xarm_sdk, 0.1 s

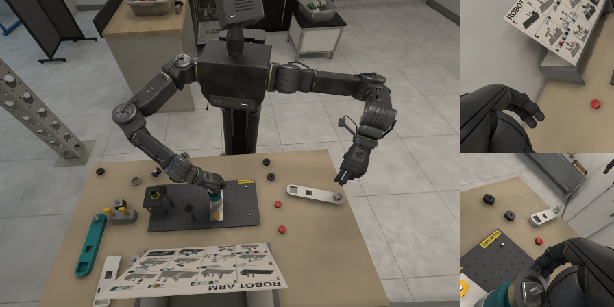R 464 -6 157, -1 -1 -100, -26 97 -1, 42, tips 13 11 104, 20 65 105, 6 66 105, -8 36 47, -18 35 43. L 403 420 292, -1 0 -100, -96 27 1, 40, tips 13 -13 105, 20 -66 105, 5 -66 105, -9 -33 56, -18 -33 50. Base. Camera 814 158 899, -57 -15 -81, -21 98 -3
right.set_servo_cartesian([464.5, -6.4, 157.2, -179.7, -0.6, -165.0])
right.set_gripper_position(445)
right.move_thumb(13.1, 10.7, 104.4)
right.move_index(20.1, 65.2, 105.1)
right.move_middle(5.8, 65.8, 105.2)
right.move_ring(-8.5, 36.2, 47.2)
right.move_little(-18.3, 35.2, 43.1)
left.set_servo_cartesian([402.5, 420.2, 292.4, 179.6, -0.2, -105.5])
left.set_gripper_position(426)
left.move_thumb(12.7, -12.8, 104.5)
left.move_index(19.8, -65.8, 105.4)
left.move_middle(5.3, -65.7, 105.3)
left.move_ring(-8.7, -33.5, 55.6)
left.move_little(-18.0, -32.6, 49.9)
base.move(0.0, 0.0, 0.0)

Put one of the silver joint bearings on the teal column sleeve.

right.set_servo_cartesian([463.3, -7.1, 138.5, -180.3, -0.4, -165.0])
right.set_gripper_position(285)
right.move_thumb(14.1, 31.8, 100.4)
right.move_index(18.2, 55.2, 103.1)
right.move_middle(5.3, 55.3, 102.3)
right.move_ring(-8.9, 35.7, 46.7)
right.move_little(-17.7, 34.5, 42.8)
left.set_servo_cartesian([402.6, 420.0, 292.5, 179.6, -0.1, -105.5])
left.set_gripper_position(431)
left.move_thumb(12.7, -12.5, 104.5)
left.move_index(19.8, -65.7, 105.4)
left.move_middle(5.4, -65.9, 105.5)
left.move_ring(-8.8, -33.4, 55.6)
left.move_little(-17.3, -32.7, 49.4)
